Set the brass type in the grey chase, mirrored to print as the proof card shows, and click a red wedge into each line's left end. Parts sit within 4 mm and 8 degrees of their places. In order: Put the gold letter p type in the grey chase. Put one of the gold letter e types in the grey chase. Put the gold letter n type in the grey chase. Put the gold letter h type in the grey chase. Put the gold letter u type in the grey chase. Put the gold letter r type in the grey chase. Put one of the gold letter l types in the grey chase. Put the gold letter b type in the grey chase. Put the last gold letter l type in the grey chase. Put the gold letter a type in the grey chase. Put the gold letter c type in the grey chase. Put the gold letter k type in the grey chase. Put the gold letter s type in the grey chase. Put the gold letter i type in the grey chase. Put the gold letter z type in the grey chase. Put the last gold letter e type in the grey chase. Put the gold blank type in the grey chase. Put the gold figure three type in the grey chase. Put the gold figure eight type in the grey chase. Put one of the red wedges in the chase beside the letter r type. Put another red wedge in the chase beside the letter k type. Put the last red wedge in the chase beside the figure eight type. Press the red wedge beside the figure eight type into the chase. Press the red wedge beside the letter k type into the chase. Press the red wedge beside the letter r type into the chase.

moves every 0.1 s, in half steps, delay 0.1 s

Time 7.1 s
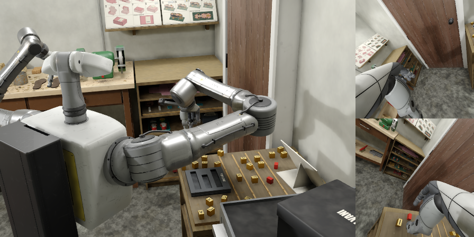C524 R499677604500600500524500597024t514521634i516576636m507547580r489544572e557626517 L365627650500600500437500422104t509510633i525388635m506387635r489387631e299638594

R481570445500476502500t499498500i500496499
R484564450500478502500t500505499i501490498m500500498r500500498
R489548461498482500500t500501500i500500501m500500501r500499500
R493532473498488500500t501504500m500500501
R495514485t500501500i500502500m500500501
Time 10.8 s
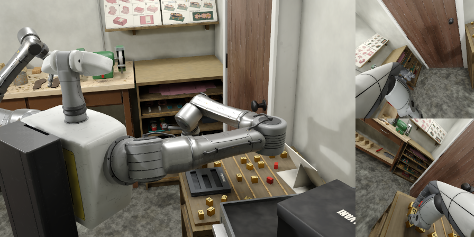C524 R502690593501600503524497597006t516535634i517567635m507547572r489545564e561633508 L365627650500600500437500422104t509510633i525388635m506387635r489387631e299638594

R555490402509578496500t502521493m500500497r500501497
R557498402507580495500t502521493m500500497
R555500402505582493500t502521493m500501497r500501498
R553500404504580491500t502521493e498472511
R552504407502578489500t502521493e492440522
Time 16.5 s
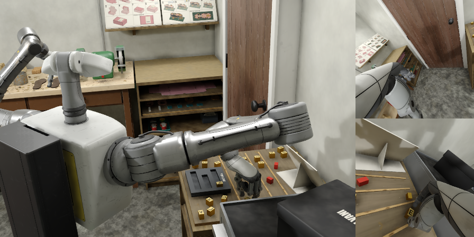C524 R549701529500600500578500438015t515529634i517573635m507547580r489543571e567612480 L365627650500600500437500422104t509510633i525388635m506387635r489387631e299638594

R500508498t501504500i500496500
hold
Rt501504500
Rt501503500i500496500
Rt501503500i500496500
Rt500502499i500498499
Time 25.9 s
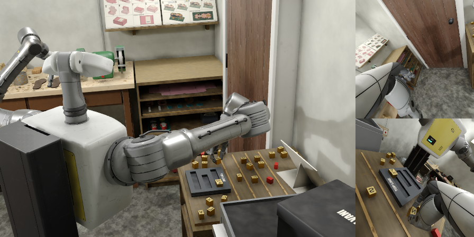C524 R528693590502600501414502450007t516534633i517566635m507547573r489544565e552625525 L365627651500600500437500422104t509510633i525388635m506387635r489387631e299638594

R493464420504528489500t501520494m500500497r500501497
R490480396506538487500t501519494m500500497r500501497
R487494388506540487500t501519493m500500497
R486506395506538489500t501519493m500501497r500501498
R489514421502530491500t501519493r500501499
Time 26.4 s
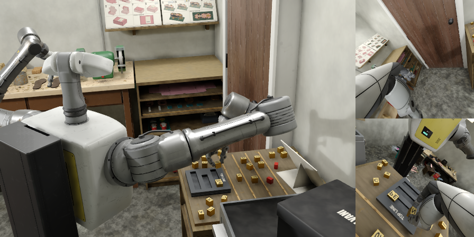C524 R525691564516599504403516480007t516534633i517566635m507548569r489546561e564614496 L365627650500600500437500422104t509510633i525388635m506387635r489387631e299638594

R492516449501520496500t501519494r500501499
R497510474500510498500t501519494
Rt501519494
Rt501519494
Rt501519494
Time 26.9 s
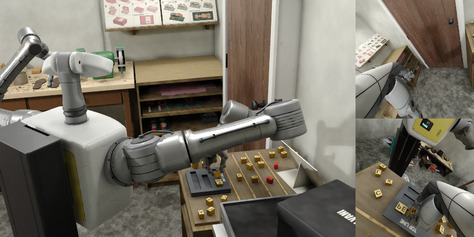C524 R525692560517598503402518487007t516534634i517566635m507548568r489546560e566613489 L365627650500600500437500422104t509510633i525388635m506387635r489387631e299638594

R499500496t501520493
R501512494t501520493
R501522494500502502500t501520493
R501520494t501519494
R499514496t501519494
R497508496t501519494
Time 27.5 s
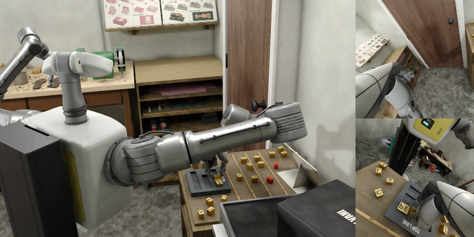C524 R525696559517599502402517488007t516534634i517566635m507548568r489546560e566615489 L365627650500600500437500422104t509510633i525388635m506387635r489387631e299638594

R495502497t501519494
R499502496500500508500t501520493
R507504495497500519500t501520493
R511508494496500523500t501520493
R509508496498500521500t501520493
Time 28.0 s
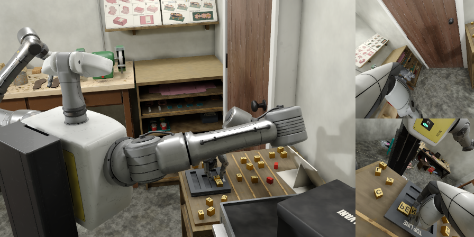C524 R525698558506600501401506487007t516534634i517566635m507548568r489546560e567620488 L365627650500600500437500422104t509510633i525388635m506387635r489387631e299638594

R506504497498500513500t500519493
Rt500519494
Rt500519494
Rt500519494
R501500496t500515495i502485495
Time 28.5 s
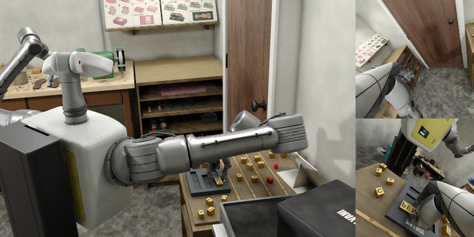C524 R525699558500600500401500487007t516534634i517566635m507548568r489546560e567622487 L365627650500600500437500422104t509510633i525388635m506387635r489387631e299638594

Rt500505499i501495499
Rt500499500i500501500
hold
Ri500501500
Rt500500499i500501500
Rt500498500i500503500
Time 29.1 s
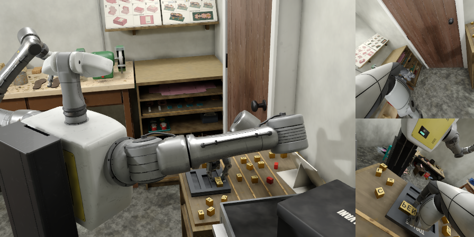C524 R525699558500600500401500487010t516532634i517568635m507548568r489546560e567622487 L365627650500600500437500422104t509510633i525388635m506387635r489387631e299638594

hold
R500496498
R500480498i500502500
R500464502500502500500m500499503r500499503
R504462520500510500500t500499500i500501500m500499506r500498506
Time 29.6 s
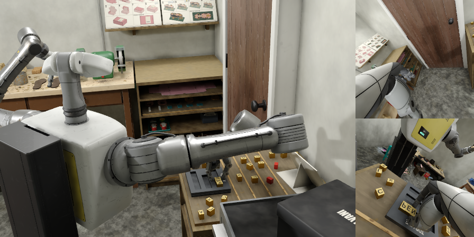C524 R526695559500600500401500488013t515530634i517571635m507548569r489546561e567620487 L365627650500600500437500422104t509510633i525388635m506387635r489387631e299638594

R506472544500520502500m499498508r500497507
R510484575500532502500m499500504r500498507e490498545
R515490603500542500500m500500502r500499505
R517494613502546498500m500500502
R515498613502548498500m500499504r500500502
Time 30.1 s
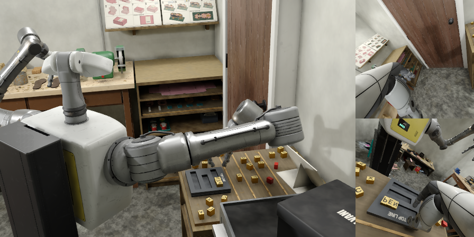C524 R529691581499600499402500519014t515529634i517572635m507546576r489543570e564620498 L365627650500600500437500422104t509510633i525388635m506387635r489387631e299638594

R515498613502548500500m500500502
R515498613504548499500m500500502
R515502611504548497500m500501502
R515508603504544497500t500499500
R511514579504534499500
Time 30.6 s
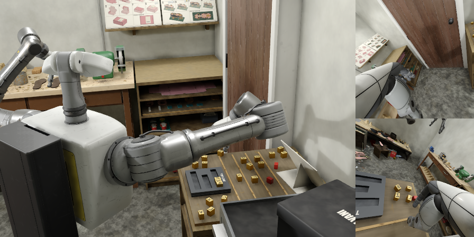C524 R533692608499600499417500555014t515529634i517572635m507546579r489543571e557623516 L365627650500600500437500422104t509510633i525388635m506387635r489387631e299638594

R507516549504522499500
R504510522
R501502504502504498500
hold
hold
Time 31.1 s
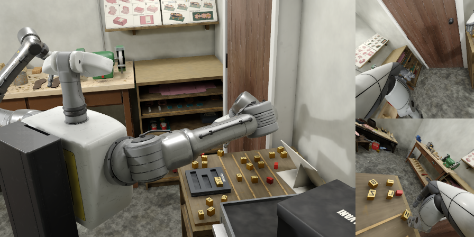C524 R534694618500600500425500567015t515529634i517572635m507546580r489543571e554625521 L365627650500600500437500422104t509510633i525388635m506387635r489387631e299638594

R499522492
R498540488
R498538490
R499522496t500501500
Rt501504500i500497500
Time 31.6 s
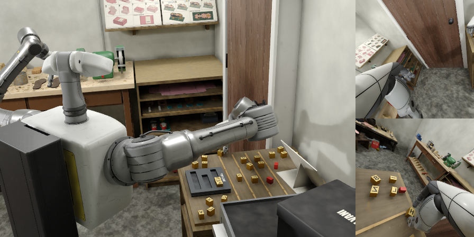C524 R534702617500600500425500567015t515529634i517572635m507546580r489543571e555629520 L365627650500600500437500422104t509510633i525388635m506387635r489387631e299638594

R497500496
R499498496i500497500
Rt501503500i500497500
Ri500497500
Ri500499500
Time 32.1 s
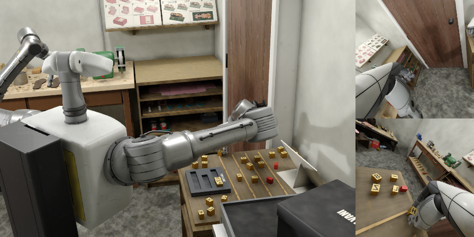C524 R534702617500600500425500567009t516533634i517569635m507547580r489543571e555630520 L365627650500600500437500422104t509510633i525388635m506387635r489387631e299638594

Rt500505499i500494499r500500499
Rt501513496i502487496m500500497r500500497
Rt502520494i503480493
R500494498t501519493m500500496r500500497
R500474498t502520493i503481493m500500497r500500497
R499454494502498500500t501520493m500500497r500500497
R496446476500490498500t501519494i503480493m500500497r500500497
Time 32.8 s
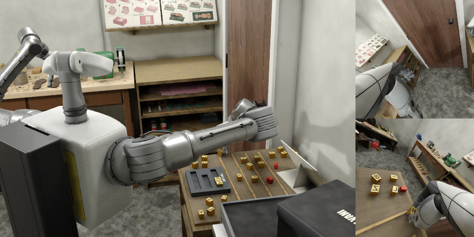C524 R533697617500600500425500566006t516535633i517567635m507547575r489543566e555626519 L365627650500600500437500422104t509510633i525388635m506387635r489387631e299638594

R493448452498480498500t501519494m500500497r500501497
R488462427497468494500t501520494m500500497r500501497
R484478405495458493500t501520493m500500497r500501497
R482490394495452493500t501520493m500500497r500501498
R481496392495450493500t501520493m500501497r500501498
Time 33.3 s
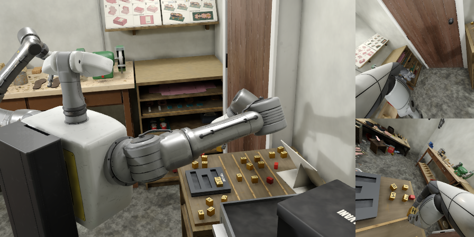C524 R531689600505600499410505544006t516535634i517567635m507547571r489544562e560618508 L365627650500600500437500422104t509510633i525388635m506387635r489387631e299638594

R481500392494450491500t501520493r500502499e513476461
R482500394496452491500t501520493e512474457
R480504394496452491500t501519493m500501499
R483510399497454493500t501519493
R487516423499466494500t501519494
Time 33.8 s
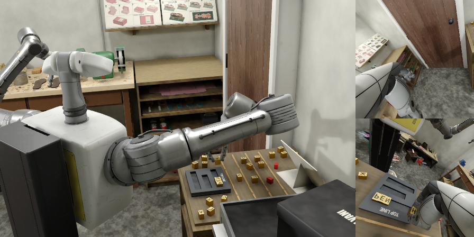C524 R525690570516599502401516497007t516535634i517567635m507549568r489547561e564612496 L365627650500600500437500422104t509510633i525388635m506387635r489387631e299638594

R492516449499478496500t501519494
R495510474498488498500t501519494
R498504490t501520493
Rt501520493
Rt501520493
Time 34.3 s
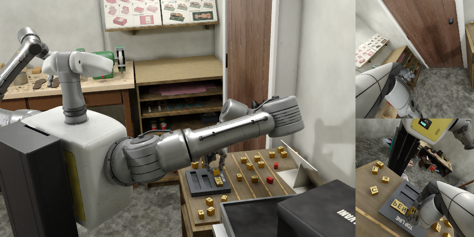C524 R524693563517598503403517486007t516535634i517567635m507549567r489547561e565612493 L365627650500600500437500422104t509510633i525388635m506387635r489387631e299638594

Rt501520493
R501508496t501520493
R501520494498498500500t501520493
R501520494t501520493
R499514496t501520493
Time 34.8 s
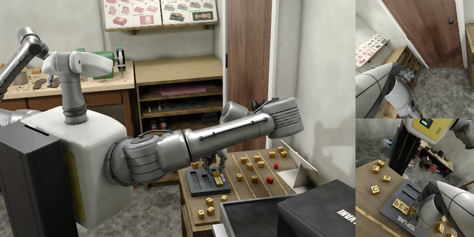C524 R524696563517599502403517485007t516535634i517567635m507549567r489547561e565614494 L365627650500600500437500422104t509510633i525388635m506387635r489387631e299638594

R497506496t501520493
R495502497500500502500t501520493
R501502496500500510500t501520493
R507506497499500518500t500520494
R509508496498500523500t500520493
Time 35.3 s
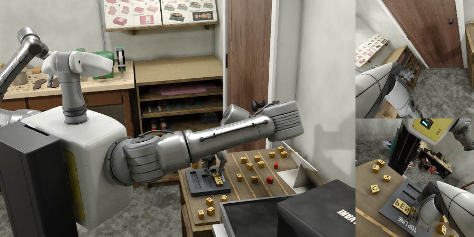C524 R524698562508600501401508485007t516534634i517567635m507549567r489547561e566617493 L365627650500600500437500422104t509510633i525388635m506387635r489387631e299638594

R509508496498500521500t500520493
R505504495498500513500t500520493
R501500496t500520493
Rt500520493
Rt500520493
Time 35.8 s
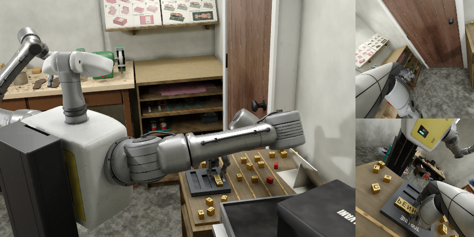C524 R525699562500600500401500485007t516535634i517567635m507549567r489547561e566622492 L365627650500600500437500422104t509510633i525388635m506387635r489387631e299638594

Rt500515495i503485495
Rt500505499i501495499
Rt500499500i500501500
hold
Ri500501500
Rt500500499
Rt500498500i500503500
Rt500497500
Ri500503500
Rt500499500i500501500
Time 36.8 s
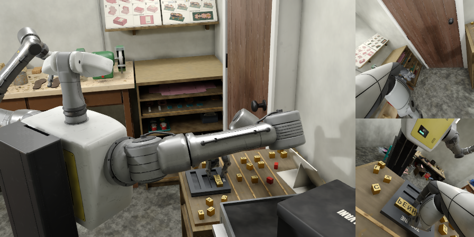C524 R525699562500600500401500485014t515530634i517572635m507549567r489547561e566621491 L365627650500600500437500422104t509510633i525388635m506387635r489387631e299638594

R502496498
R502480498
R502464500500502500500t500499500m500499505r500498504
R515464513502512502500m500498508r500497507
R533472532504526501500m499499509r500497507
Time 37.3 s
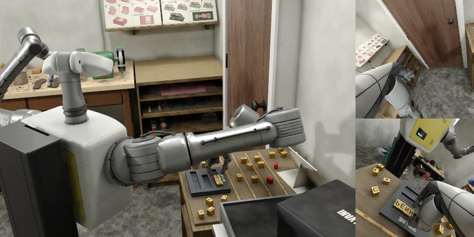C524 R527693565499600501400500491014t515529634i517572635m507547573r489544566e566619490 L365627650500600500437500422104t509510633i525388635m506387635r489387631e299638594

R557482554508542500500r500499506
R576490569512556500500m499500505r500500504
R587496573514562497500m500500502e501502496
R591498570513564495500m500500502e501504496
R592498566515564493500m500500501r500500501e501504496
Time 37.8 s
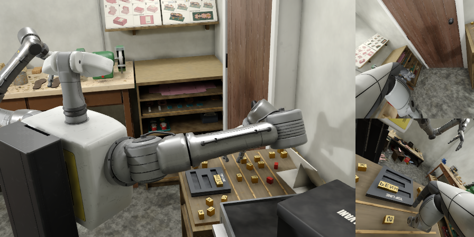C524 R549691584504599510410499543014t515529634i517572635m507547579r489543571e567620489 L365627650500600500437500422104t509510633i525388635m506387635r489387631e299638594

R595500561515566491500
R600500556512566490500m500500501
R601500552512566488500
R605500547510566486500
R607498541510566486500
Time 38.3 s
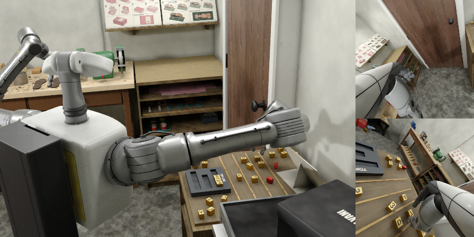C524 R577691599520597511451501587014t515529634i517572635m507547580r489543571e566618491 L365627650500600500437500422104t509510633i525388635m506387635r489387631e299638594

R608498534508564486500
R610500532505564485500
R611504526503562483500
R606508521503558483500
R580512513502544487500
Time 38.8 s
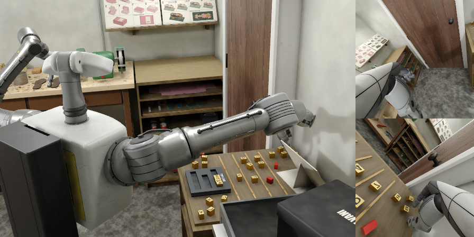C524 R604693605533594499501500600014t515529634i517572635m507547580r489543571e561613506 L365627650500600500437500422104t509510633i525388635m506387635r489387631e299638594

R552514504500528492500
R526508499501514494500
hold
R500498498
hold
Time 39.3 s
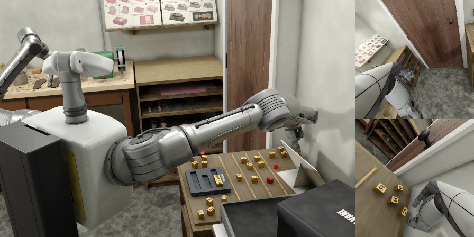C524 R611694606537593495514500599014t515529634i517572635m507547580r489543571e559614511 L365627650500600500437500422104t509510633i525388635m506387635r489387631e299638594

R499504496
R495522495500498500500
R489538496
R491536498500498498500
R495522497i499499500
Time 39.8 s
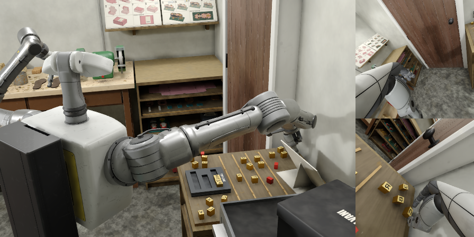C524 R610701606537593495513500599014t515529634i517572635m507547580r489543571e559617512 L365627650500600500437500422104t509510633i525388635m506387635r489387631e299638594

R497510496t501504500i500496500
Ri500495500
Ri500495500
Rt500503501i500495500
Rt500502500i500496499
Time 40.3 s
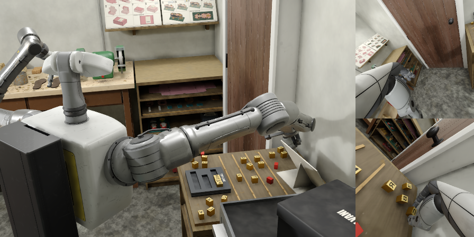C524 R610702606538593495512500599009t516532634i516568636m507547580r489543571e559618512 L365627650500600500437500422104t509510633i525388635m506387635r489387631e299638594

Rt501511497i502489496m500500498r500500497
Rt501519493i503482493m500500496
R499494496t502521493i503481493r500500497
R499474496t502521493i503480493m500500497r500500497
R497452494t502521493m500500497r500500497
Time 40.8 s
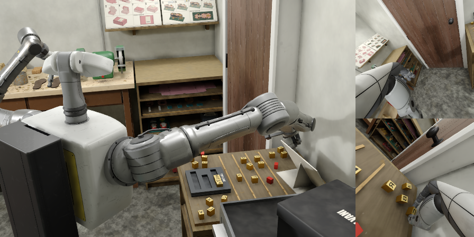C524 R610700606538593495513500599007t516534634i517566635m507547576r489543568e559616512 L365627650500600500437500422104t509510633i525388635m506387635r489387631e299638594

R477444486500496500500t502521493m500500497r500500497
R453448476500492500500t502521493m500500497r500501497
R423462462498484500500t502521493m500500497r500501497
R399476450496474503500t502521493m500500497r500501497
R388490444496466503500t502521493m500500497r500501497
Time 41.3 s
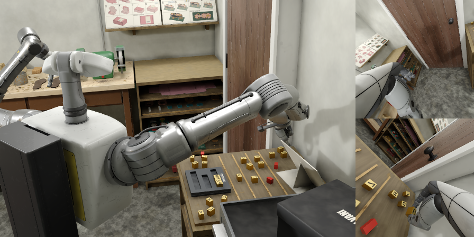C524 R594689599538592499500501600007t516533634i517566635m507547572r489545563e558598503 L365627650500600500437500422104t509510633i525388635m506387635r489387631e299638594

R385496442494458501500t502521493m500500497
R387500442494450501500t502521493m500501498r500501499
R387502442492442501500t502521493m500501498r500501499
R387502440492434500500t502521493m500501499
R389498442494426499500t502521493
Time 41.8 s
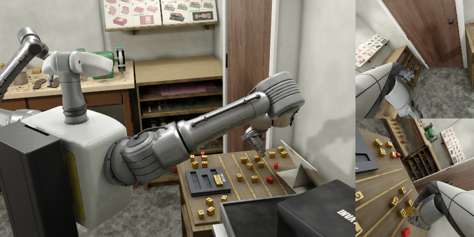C524 R564689585537592513454506588007t516533634i517566635m507548568r489546560e563597484 L365627650500600500437500422104t509510633i525388635m506387635r489387631e299638594

R392498443493420497500t502521493
R398500446493418497500t502521493
R403500451495418497500t501521493
R410502454495416495500t501521493
R418506456497418494500t501521493
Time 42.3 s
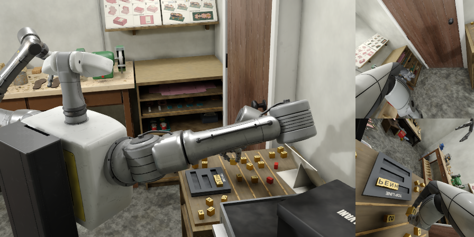C524 R536689573525591532406514533008t516533634i517566635m507548568r489546560e567609474 L365627650500600500437500422104t509510633i525388635m506387635r489387631e299638594

R425510461497424496500t501521493
R447514469497442496500t501521493
R466516480500460498500t501521493
R484512489500480500500t501521493
Rt501521493
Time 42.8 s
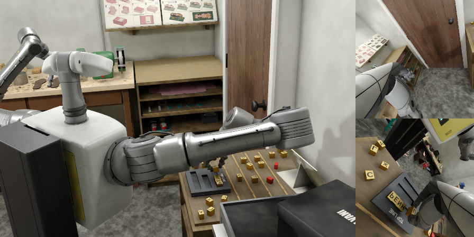C524 R523693567511591540402518487008t516533634i517566635m507548568r489546560e568614477 L365627650500600500437500422104t509510633i525388635m506387635r489387631e299638594

Rt501521493
R500498498t501521493
Rt501521493
Rt501521493
R499504496t501521493
R501516494t501521493
R503522493500498500500t501521493
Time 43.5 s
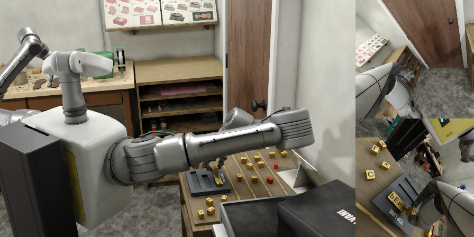C524 R523694566511591539402517487008t516533634i517566635m507548568r489546560e568615478 L365627650500600500437500422104t509510633i525388635m506387635r489387631e299638594

R503518495t501521493
R500510498t501521493
R495504497t501521493
R497502496499502504500t501521493
R503504495499500515500t501521493
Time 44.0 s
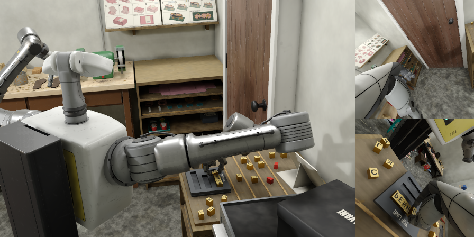C524 R523698566510592539402516486008t516533634i517566635m507548568r489546560e568617478 L365627650500600500437500422104t509510633i525388635m506387635r489387631e299638594

R509506494498500521500t501521493i503481493
R511508494496500523500t501521493
R507506497499500518500t501521493
R504504497500500508500t501521493
Rt501521493
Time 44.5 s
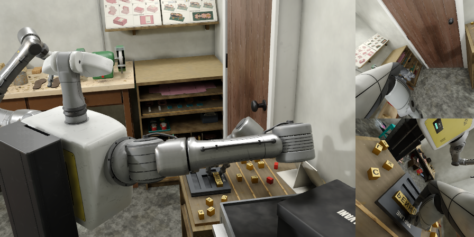C524 R524699566495593537401500486008t516533634i517566635m507548568r489546560e569624476 L365627650500600500437500422104t509510633i525388635m506387635r489387631e299638594

Rt501521493
Rt501521493
Rt501511497i502490497
Rt500499500i500499500
Ri500501500
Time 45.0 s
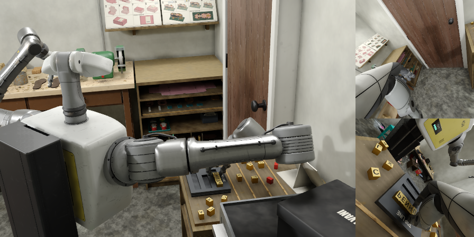C524 R524699566494593537401500486009t516532634i517566635m507548568r489546560e569624476 L365627650500600500437500422104t509510633i525388635m506387635r489387631e299638594

hold
Rt500500499i500501500
Rt500499500i500502500
Rt500497500i500504500
Rt500497500i500505500
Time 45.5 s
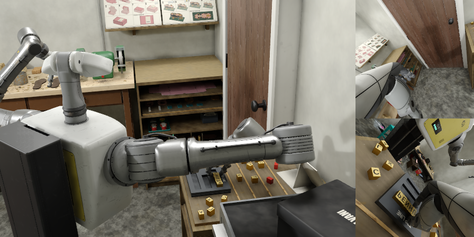C524 R524699566495593537401500486012t515530634i517568635m507548568r489546560e569624476 L365627650500600500437500422104t509510633i525388635m506387635r489387631e299638594

Ri500505500
Rt500498500
R499490496i500504501
R499472496t500500501i499504501m500499512r500497511
R507462503500492500500t500506499i500496499
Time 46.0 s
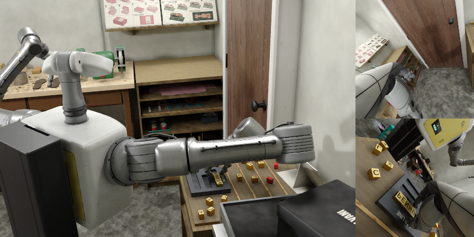C524 R524697565495593537401500486017t515527634i516573635m507548570r489545562e569623475 L365627650500600500437500422104t509510633i525388635m506387635r489387631e299638594

R518466511498476498500t501515497i501487497m500499506r500499506e496482533
R535476522493454497500t500499500i500499500m500500502r500500503
R549486535491434496500t499495501m500500502
R559492542491420496500i499507502
R561496543491416494500
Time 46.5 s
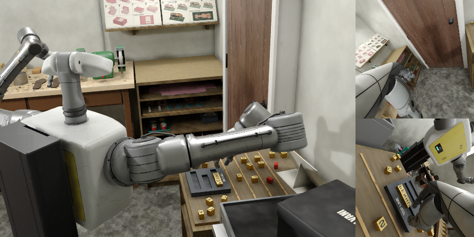C524 R536691573479595524423499436014t515529634i516572635m507547580r489543571e565622495 L365627651500600500437500422104t509510633i525388635m506387635r489387631e299638594

R559496544492416489500
R559498542493416487500
R558498540495416487500
R556498540497416486500e425478610
R557498542499416484500e425472596
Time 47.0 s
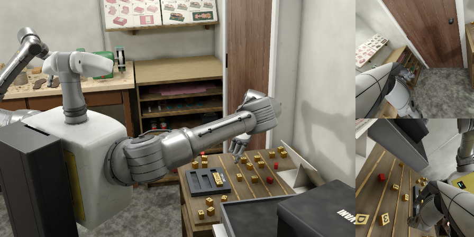C524 R550691583476597504483500401015t515528634i516572636m507547580r489543571e550621527 L365627650500600500437500422104t509510633i525388635m506387635r489387631e299638594

R559496542501416484500e434478572
R558498538501416485500
R558498538503416485500
R558498538508416486500
R558498538508414488500
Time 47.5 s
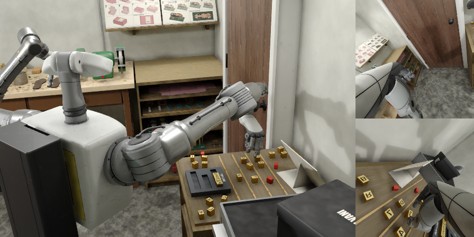C524 R566691594488599493557501418015t515528634i516572636m507547580r489543571e539615538 L365627650500600500437500422104t509510633i525388635m506387635r489387631e299638594

R558498536508414490500
R558496538510416490500
R560500535513416491500
R557504534513418495500
R548510528512430498500
